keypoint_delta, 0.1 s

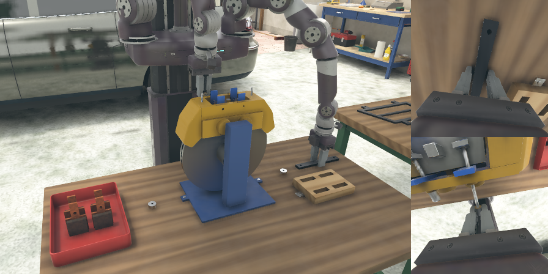R -3 353 1001, -4 99 11, -92 0 -38, 12. L 455 663 1096, 0 100 -1, 37 -1 -93, 36. Base. Camera 1377, 1 46 89, 100 -1 0

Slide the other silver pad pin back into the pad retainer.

R501500497490501494513501503 L500500499500500501500500501
